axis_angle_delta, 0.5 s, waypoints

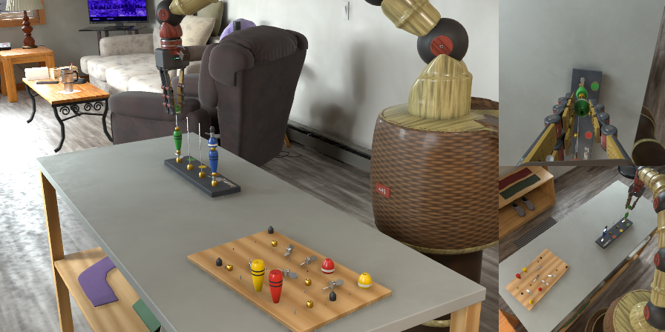R 612 -511 196, 0 0 -100, -97 -24 0, 23. Base. Camera 1149 1339 628, -37 -88 -31, -92 39 -3

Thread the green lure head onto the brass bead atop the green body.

position: 0.0 0.0 -3.8; rotation: 0.77 0.64 0.02 0.1; gripper: 0.0
base: 0.0 0.0 0.0
